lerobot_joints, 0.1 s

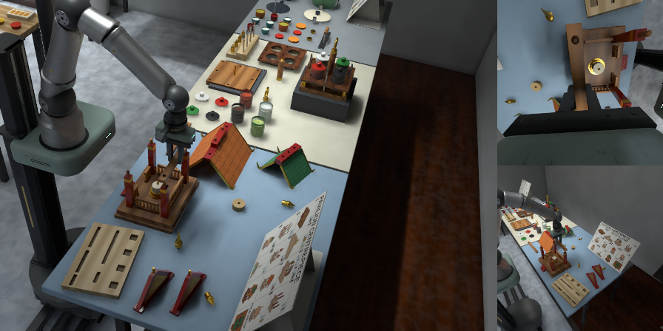R joints 21 16 14 110 -5 54 85, 490 -65 1080, 0 0 -100, -100 -2 0, 21. Torso joints 576. Base. Camera 990 -1183 2149, -17 73 -66, 95 31 10
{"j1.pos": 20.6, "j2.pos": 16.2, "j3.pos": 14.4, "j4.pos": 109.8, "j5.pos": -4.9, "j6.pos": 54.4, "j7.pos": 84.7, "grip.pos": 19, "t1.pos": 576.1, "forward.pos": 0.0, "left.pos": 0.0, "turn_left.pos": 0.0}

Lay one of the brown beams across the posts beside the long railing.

{"j1.pos": 20.1, "j2.pos": 17.1, "j3.pos": 14.2, "j4.pos": 110.4, "j5.pos": -5.7, "j6.pos": 53.1, "j7.pos": 85.0, "grip.pos": 0, "t1.pos": 576.1, "forward.pos": 0.0, "left.pos": 0.1, "turn_left.pos": 0.0}
